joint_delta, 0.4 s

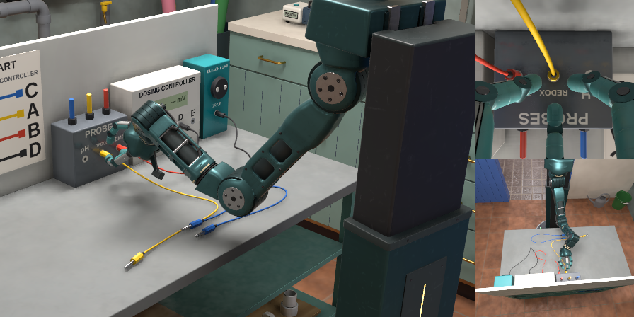R joints -24 29 95 -41 -94 -43, 665 156 94, 85 17 -50, 7 90 43, 33, tips 0 -25 152, 22 13 152, -22 12 152. Torso joints 619. Base. Camera -918 1075 849, 71 -59 -39, -62 -78 4

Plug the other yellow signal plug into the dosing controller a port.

R497455691536430317496t500502501i499500501m501500501 B500500500
